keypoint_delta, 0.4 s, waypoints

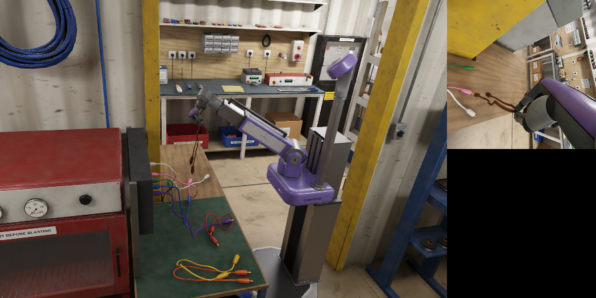R -83 758 1802, 38 89 26, -83 20 52, 0, tips 15 42 122, 21 54 121, 5 42 119, -8 29 64, -17 31 57. Base. Camera 1157, 3 45 89, 100 -8 0

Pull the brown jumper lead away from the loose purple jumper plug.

R517578433525464551524467548t504527486i499485494m499494497r500500499l500500501 B500500500
